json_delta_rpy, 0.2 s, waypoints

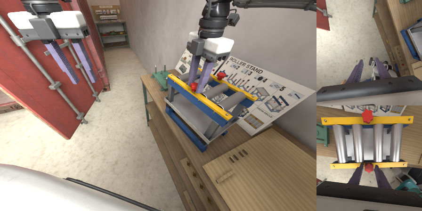R 513 -25 295, 0 -1 -100, -79 -61 1, 43. L 381 340 346, 0 0 -100, 39 -92 0, 46. Base. Head 15 45. Camera 148 22 532, 68 19 -71, 27 -96 0

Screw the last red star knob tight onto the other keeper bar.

{"right": {"position": {"x": 0.5, "y": 0.2, "z": -0.3}, "rotation": {"roll": 0.0, "pitch": 0.0, "yaw": 50.0}}, "left": {"position": {"x": -0.1, "y": 0.0, "z": 0.0}, "rotation": {"roll": 0.3, "pitch": -0.5, "yaw": 0.3}}, "head": {"pan": -0.5, "tilt": 0.1}}
